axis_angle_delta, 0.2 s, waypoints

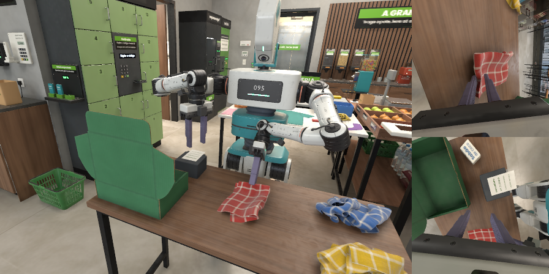R 428 -179 202, 0 0 -100, -91 41 0, 60. L 364 58 37, 64 1 -76, 76 1 64, 24. Base. Camera 1186 205 558, -85 -38 -36, -42 91 2

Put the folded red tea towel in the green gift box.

right position: 0.0 0.0 0.0
left position: -0.2 0.0 0.0; rotation: 0.23 0.97 0.00 0.5
base: 0.0 0.0 0.0
